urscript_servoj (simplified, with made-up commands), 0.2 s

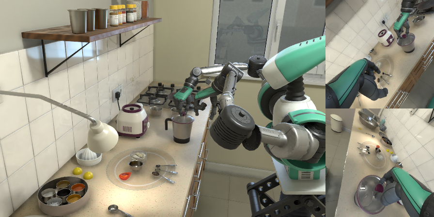R joints -21 109 25 101 132 -54 -44, 490 -317 994, -3 3 -100, 60 80 1, 7, tips 16 31 124, 15 61 125, 7 45 63, -10 43 56, -22 42 51. L joints 116 32 -75 123 82 -88 68, 379 -29 1111, 0 0 -100, -90 43 0, 32, tips 15 -15 125, 15 -79 126, 6 -43 74, -10 -40 66, -21 -39 60. Torso joints 227. Camera 371 1099 1558, 15 -92 -36, -99 -17 2
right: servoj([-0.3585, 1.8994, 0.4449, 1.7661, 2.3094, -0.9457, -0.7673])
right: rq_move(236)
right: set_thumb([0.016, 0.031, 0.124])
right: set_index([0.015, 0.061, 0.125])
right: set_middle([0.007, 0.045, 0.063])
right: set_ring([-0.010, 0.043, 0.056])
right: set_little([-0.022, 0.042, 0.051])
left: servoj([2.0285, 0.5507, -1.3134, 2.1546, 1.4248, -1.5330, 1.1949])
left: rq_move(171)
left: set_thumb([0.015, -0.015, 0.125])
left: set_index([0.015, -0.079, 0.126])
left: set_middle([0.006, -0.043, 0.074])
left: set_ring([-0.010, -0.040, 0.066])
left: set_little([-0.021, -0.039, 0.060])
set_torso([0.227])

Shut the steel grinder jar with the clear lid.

right: servoj([-0.3591, 1.8999, 0.4431, 1.7682, 2.3057, -0.9425, -0.7656])
right: rq_move(255)
right: set_thumb([0.019, 0.058, 0.113])
right: set_index([0.021, 0.034, 0.113])
right: set_little([-0.021, 0.041, 0.052])
left: servoj([2.0283, 0.5515, -1.3131, 2.1551, 1.4250, -1.5330, 1.1948])
left: set_middle([0.006, -0.044, 0.074])
left: set_little([-0.021, -0.039, 0.059])
